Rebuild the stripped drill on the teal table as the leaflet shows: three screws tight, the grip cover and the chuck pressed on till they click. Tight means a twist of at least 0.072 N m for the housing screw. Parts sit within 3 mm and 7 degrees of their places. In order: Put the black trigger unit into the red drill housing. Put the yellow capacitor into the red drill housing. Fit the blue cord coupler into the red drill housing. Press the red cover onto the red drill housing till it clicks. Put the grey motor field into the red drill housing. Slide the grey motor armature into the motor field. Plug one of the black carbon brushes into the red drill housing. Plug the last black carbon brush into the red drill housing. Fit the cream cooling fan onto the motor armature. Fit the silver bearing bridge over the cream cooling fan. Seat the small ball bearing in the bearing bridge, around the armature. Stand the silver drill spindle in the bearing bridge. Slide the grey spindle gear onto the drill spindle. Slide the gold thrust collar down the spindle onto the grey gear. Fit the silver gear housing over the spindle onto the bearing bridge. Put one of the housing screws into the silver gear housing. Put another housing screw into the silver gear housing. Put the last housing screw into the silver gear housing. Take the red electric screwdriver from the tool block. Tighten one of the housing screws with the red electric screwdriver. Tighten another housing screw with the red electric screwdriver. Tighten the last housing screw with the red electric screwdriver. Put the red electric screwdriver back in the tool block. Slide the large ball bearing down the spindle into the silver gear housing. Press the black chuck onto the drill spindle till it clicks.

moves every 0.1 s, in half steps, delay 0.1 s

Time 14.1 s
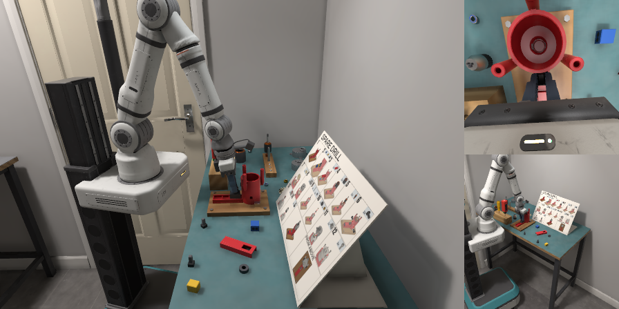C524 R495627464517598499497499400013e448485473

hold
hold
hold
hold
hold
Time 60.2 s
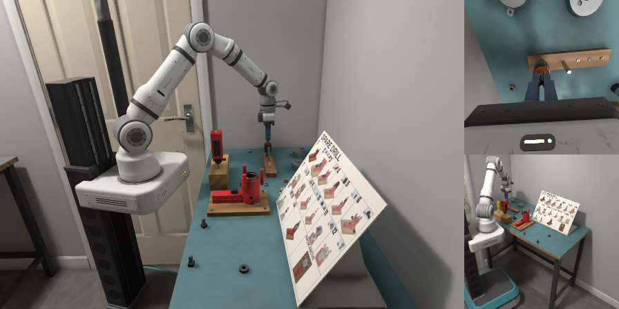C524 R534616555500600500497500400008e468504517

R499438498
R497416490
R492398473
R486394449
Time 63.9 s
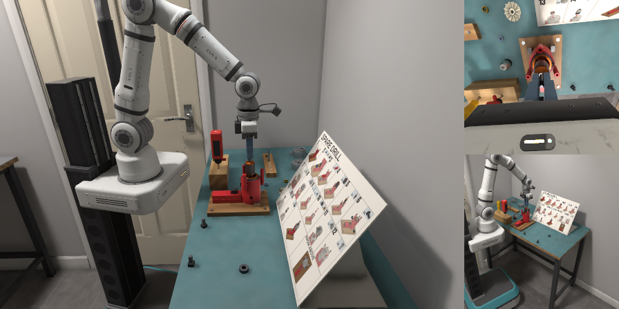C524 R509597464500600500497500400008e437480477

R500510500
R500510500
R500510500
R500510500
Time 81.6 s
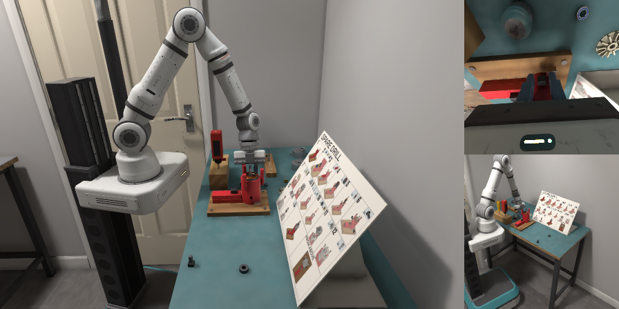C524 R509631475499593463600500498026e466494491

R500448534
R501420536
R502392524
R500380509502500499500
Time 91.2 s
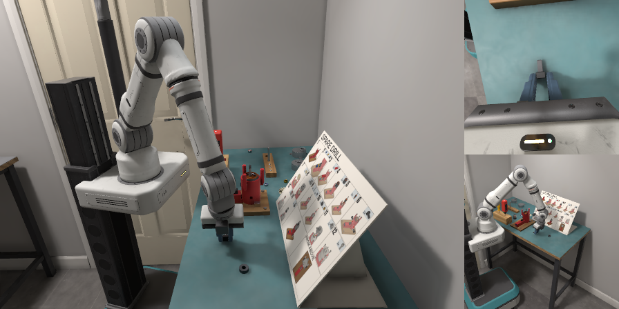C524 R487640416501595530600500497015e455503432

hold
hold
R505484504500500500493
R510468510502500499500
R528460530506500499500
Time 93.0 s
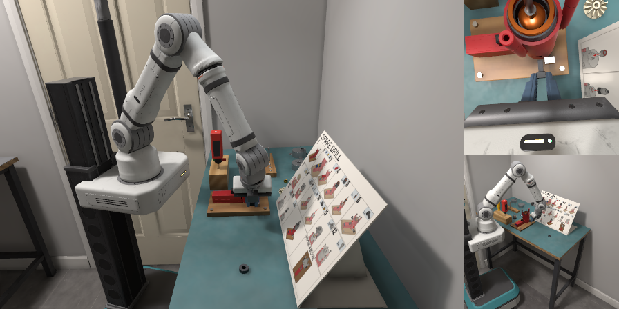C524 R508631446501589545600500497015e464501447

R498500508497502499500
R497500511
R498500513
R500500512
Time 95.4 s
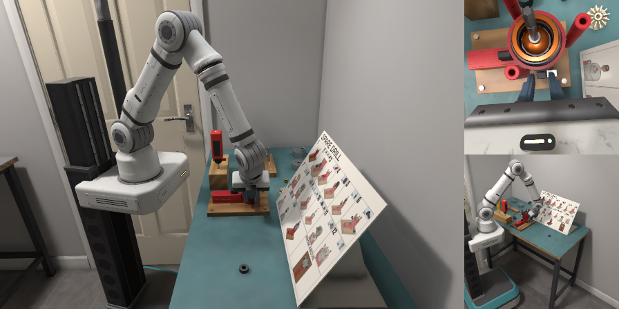C524 R508631452502590544600500496026e464499451

hold
R499492489
R499480478
R499454464
R499428462
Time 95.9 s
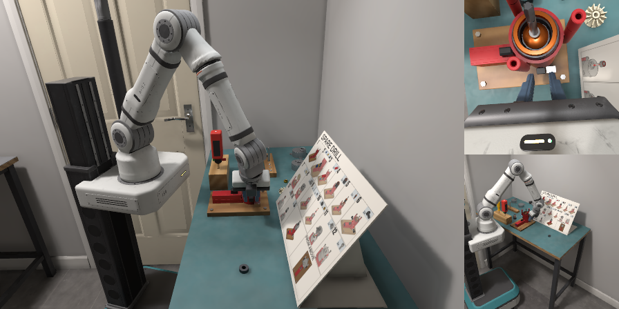C524 R508626448502590544600500496026e461498450

R502402474
R506394494498504501537
R525406525489514501500
R545428548483524502500
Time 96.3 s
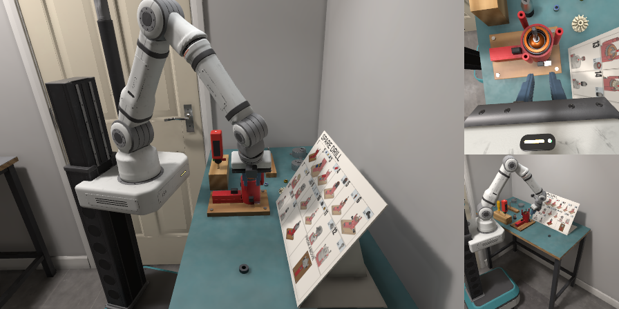C524 R511605448504592539599500490040e450489457

R563454568477534504500
R572476577473538505500
R575494582473542508500
R576508581474542510500
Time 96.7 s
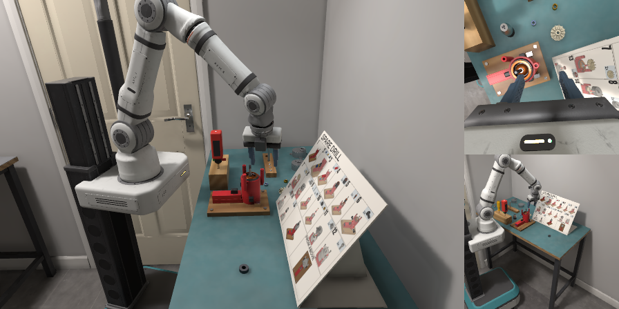C524 R526600464508598520593500463063e449486470

R574528578476540511500
R569550572479538512500
R557578562481532511500
R545598548484526509500
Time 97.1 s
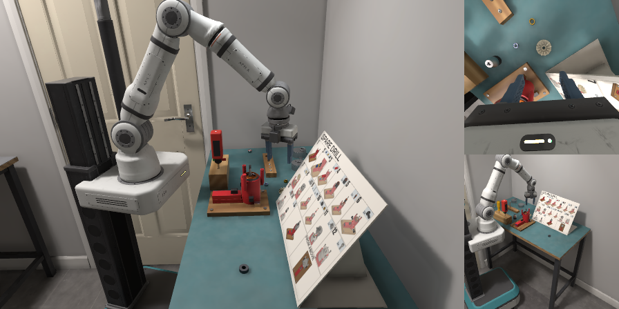C524 R539612478502600503581500442063e464493479

R529612532491518505500
R517612518495512503500
R507592508
R502566504
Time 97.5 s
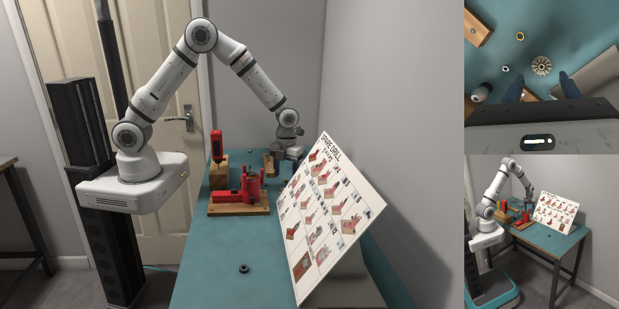C524 R542631482500600499577500436063e479505482

R500532500
R499510498
hold
hold
R499514498
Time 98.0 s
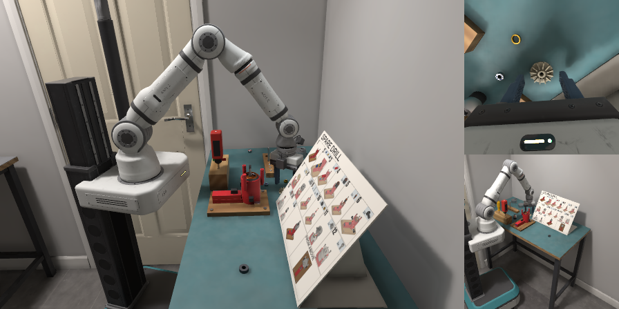C524 R542636482500600499577499436063e481507482

R498528496
R499532498
R500524500
R498514501
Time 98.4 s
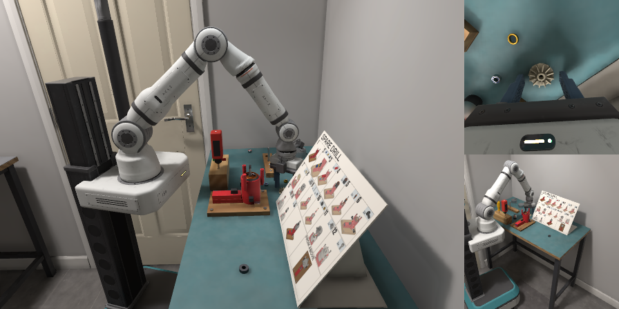C524 R542641481500600499577499436063e484510482

hold
hold
R500498500501500502478
hold
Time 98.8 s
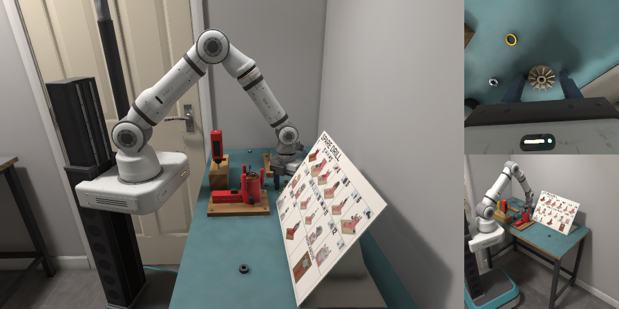C524 R542642481500600500577500436063e484510482

R500500500500500500500
hold
hold
hold
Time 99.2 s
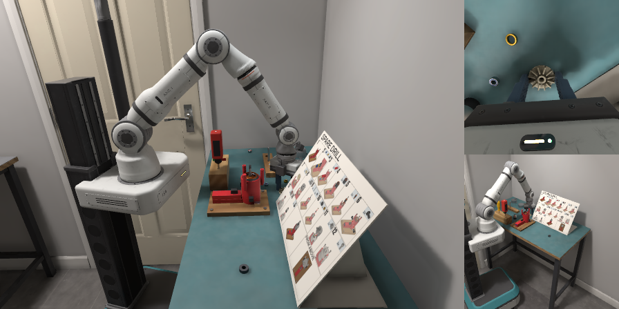C524 R542642481500600500577500436047e484511482

hold
R500498500500500500492
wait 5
R500478500
R497450499500502500500
R491414496500508500500
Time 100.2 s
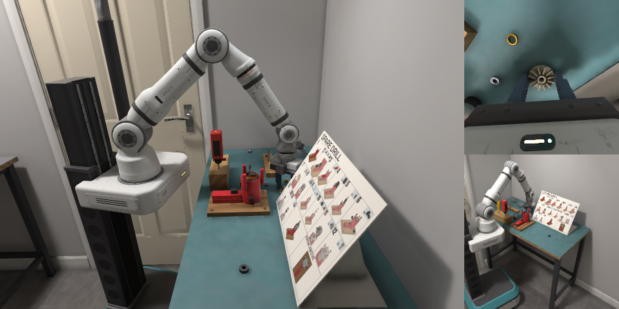C524 R542637481500600500577500436047e482508482

R479392491500514500500
R465384482500526500500
R452390474501536502500
R436406467501548502500
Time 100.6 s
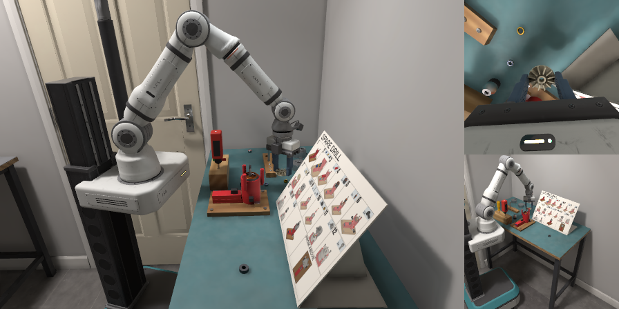C524 R534612477501600500562500421047e466494480

R427422462501556502500
R419436460498562501500
R418448458498564501500
R420462457501564502500
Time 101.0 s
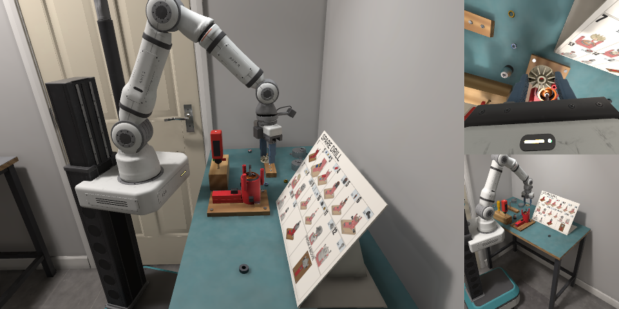C524 R518600469501600500522499403047e448484478

R427478462501558502500
R447502474501540502500
R472522486498522501500
R490520494
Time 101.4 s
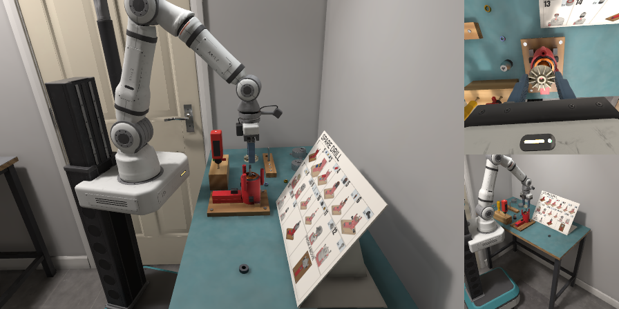C524 R509600464500600500498500400047e439481477

hold
R498500501500500500500
hold
R500502500
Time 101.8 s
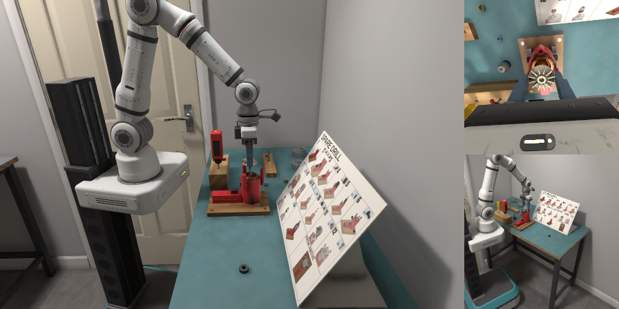C524 R508601464500600500497500400047e440481477

R501504497501500502500
R500508496500500504500
R500510496500500504500
R499512498
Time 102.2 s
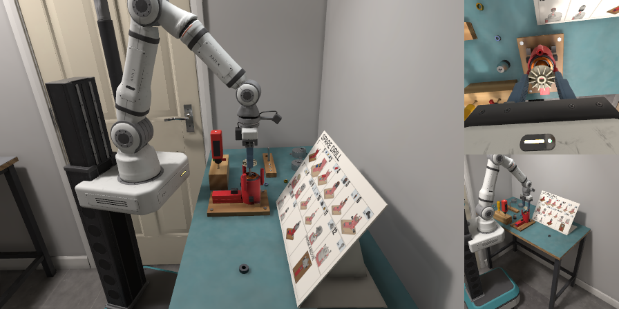C524 R508603463498600500497500400047e442482476

R500510500
R500510500
R500512500
R500512500
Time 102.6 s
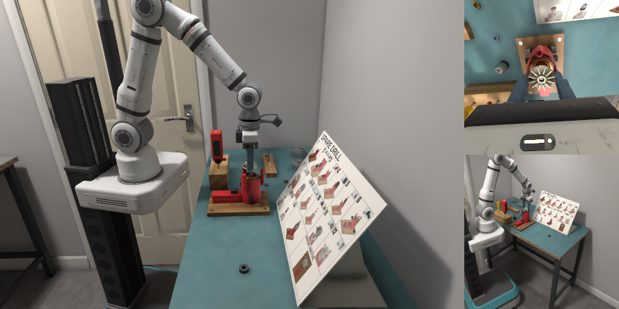C524 R508606463498600500497500400047e443483476

R500512500
R500512500
R498512501
R500512500
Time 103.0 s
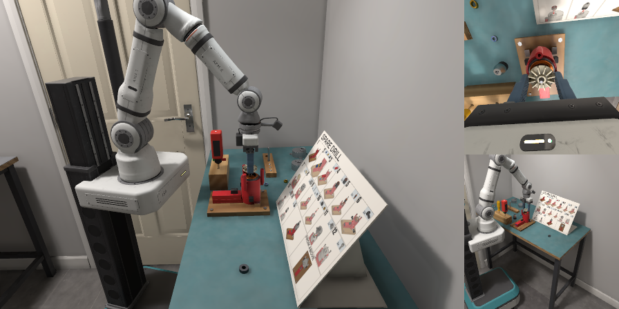C524 R508608463498600500497500400047e445483476

R500512500
R500512500
R500512500
R500510500
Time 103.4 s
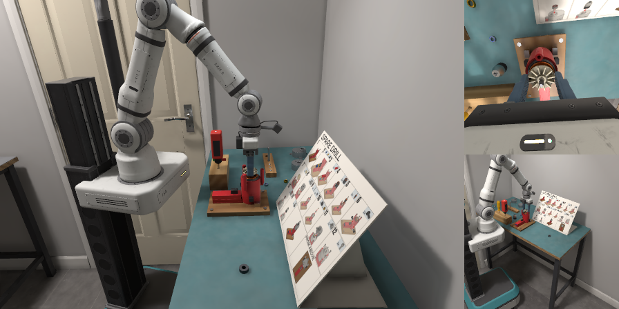C524 R508610463498600500497500400047e447484475

R500510500
R500510500
hold
R500502500500500500515
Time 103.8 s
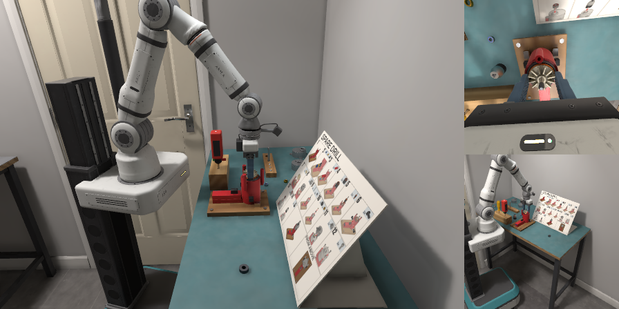C524 R509612463498600500497500400047e448485475

R500500500500500500511
hold
hold
hold
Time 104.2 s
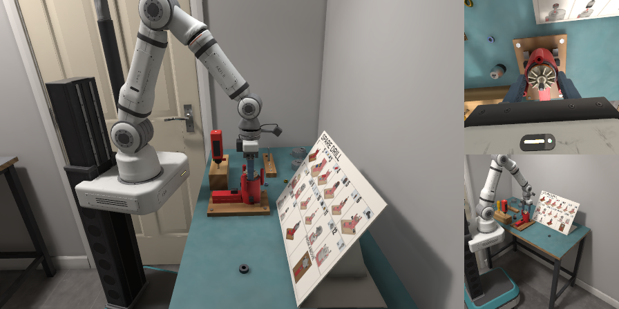C524 R509612463498600500497500400058e449485475

hold
R500482500
R500464500
R502446504
R508444511500504500500
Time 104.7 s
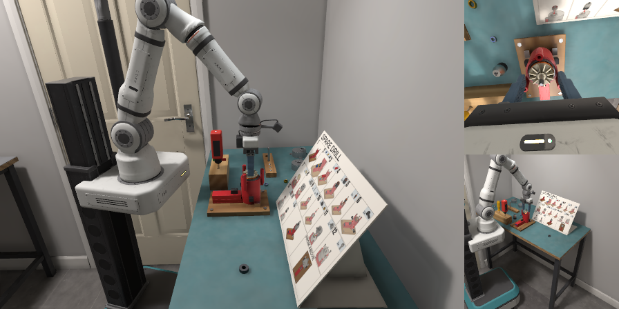C524 R509604464498600500497500400058e444483476

R530460534500512500500
R552486558500522500523
R571512580500530500500
R578528589500534500500
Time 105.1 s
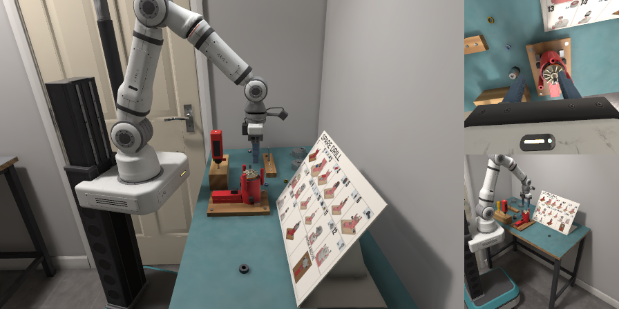C524 R518602474498600500483499401067e448484480

R581536595502534499500
R581538595502534499500
R583538594501536497500
R583538594501536497500
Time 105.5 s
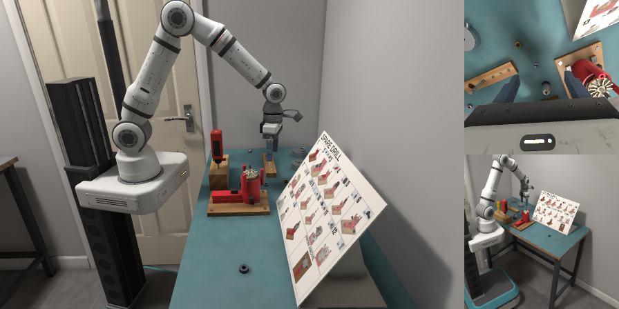C524 R537610496499600500456500410081e463492487

R581538595501534497500
R581538595499534498500
R583538594499536498500
R582540592501536497500
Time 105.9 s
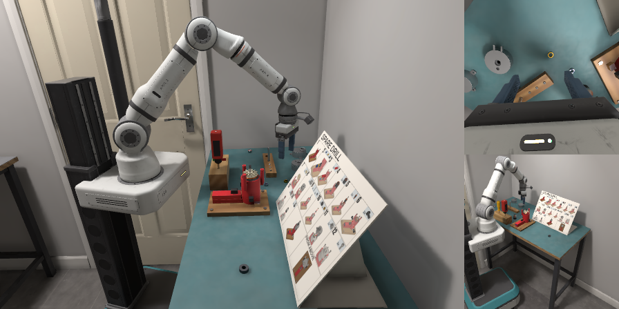C524 R551617513499600500438499421081e477505497

R580546588501534497500
R571552580501530497500
R550556557502520499500
R528552530502510499500
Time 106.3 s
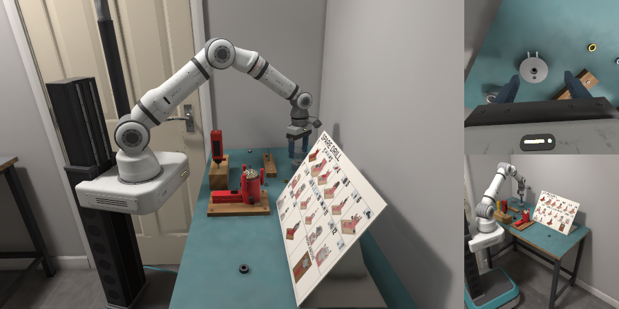C524 R566628529499600500423500436081e489521506

R509532509
hold
R500500500
hold
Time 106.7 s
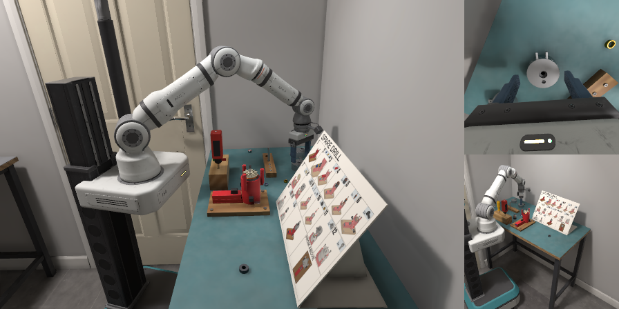C524 R566631530500600500423500437081e491524507

R500504500500502500500
R496520497
R492536498499502498500
R495542498
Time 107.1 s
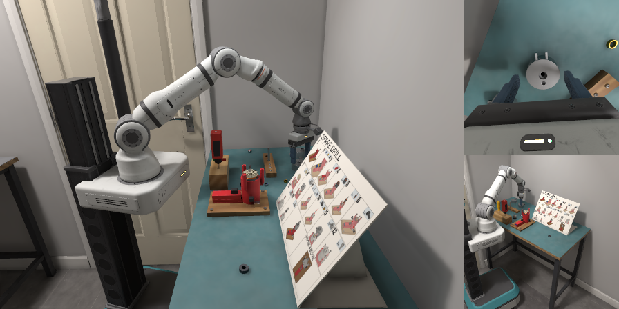C524 R566636530500600500422500438081e491525507

R497534499
R500520500
hold
hold
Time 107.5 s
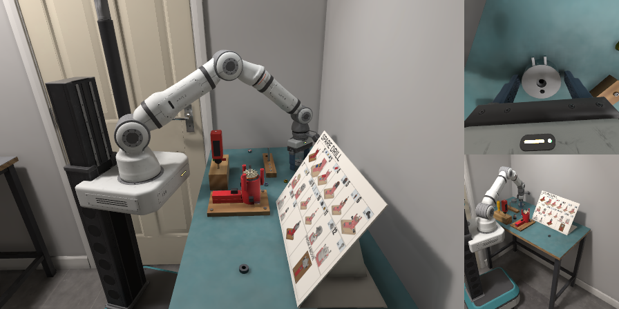C524 R566640530501600500422500438081e493528508

R498498501500500500471
hold
R499500498
hold
hold
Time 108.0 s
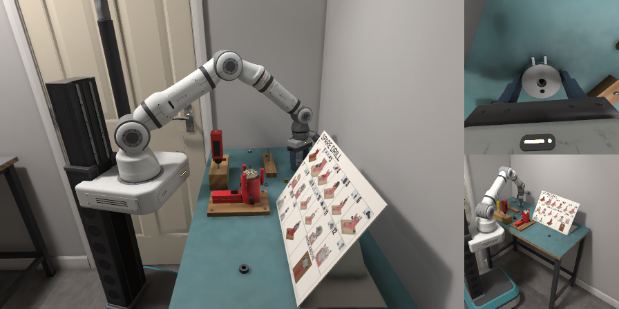C524 R565640530501600500422500438066e492527508

hold
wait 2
R496480497
R489458488500496500500
R469436464500486500500
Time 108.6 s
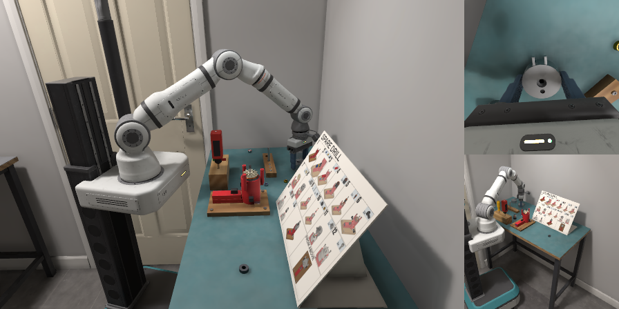C524 R564634528501600500423501436066e491524507

R449428441500478500500
R433432423500472500500
R426438415498468501500
R424444412499466503500
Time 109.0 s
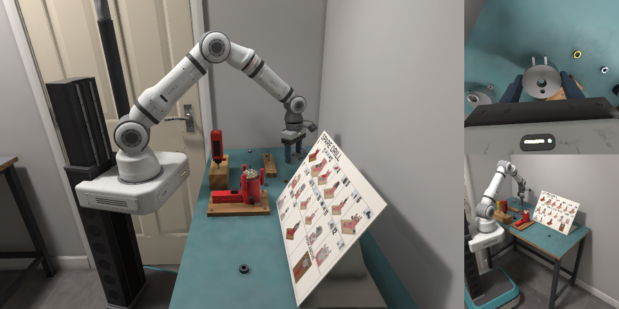C524 R552623515501600500435501424066e480508498

R424446412499466503500
R422446411500466500500
R422446411500466500500
R422446411498466501500
